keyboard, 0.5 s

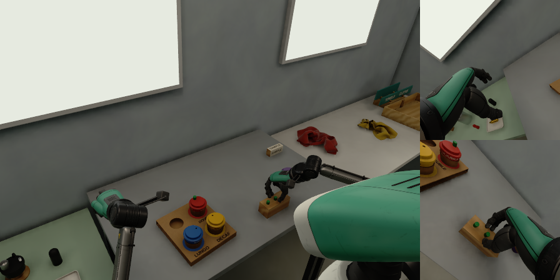R 275 786 831, 1 100 0, -72 1 70, 25, tips 15 27 125, 24 66 126, 6 67 125, -10 40 66, -22 39 59. L -258 641 589, -22 94 26, 59 34 -73, 80, tips 15 1 124, 24 -94 125, 7 -94 125, -10 -40 66, -22 -39 59. Base. Camera 852, 1 54 84, 100 -3 0

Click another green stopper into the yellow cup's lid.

R> f3 x15 thumb 1 7 -2 index 0 -3 0 middle 0 -3 0 ring 0 0 -3 little 0 0 -3
